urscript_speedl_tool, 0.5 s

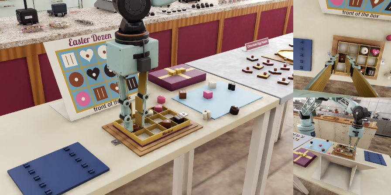R -38 451 805, 0 100 0, 79 0 62, 29. Base. Camera 503, 0 42 91, 100 0 0

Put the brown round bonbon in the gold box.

speedl(in_tool([0.000, 0.000, -0.001, 0.00, 0.00, 0.00]), a=5)
rq_move(207)
set_base([0.000, 0.000, 0.000])
